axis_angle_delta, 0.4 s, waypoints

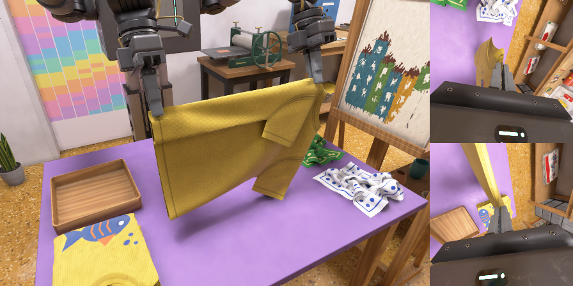R 682 -168 1128, 42 -1 -91, 91 -1 42, 3. L 684 227 1128, 43 0 -90, 90 0 43, 4. Base. Camera 1140 -280 1335, -76 39 -52, 46 89 0

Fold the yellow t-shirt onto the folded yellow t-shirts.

right position: -4.6 0.1 -3.6; rotation: 0.31 0.94 0.12 0.2; gripper: 0.0
left position: -4.5 0.1 -3.6; rotation: 0.85 0.52 -0.07 0.5; gripper: 0.6
base: 0.1 0.0 0.0
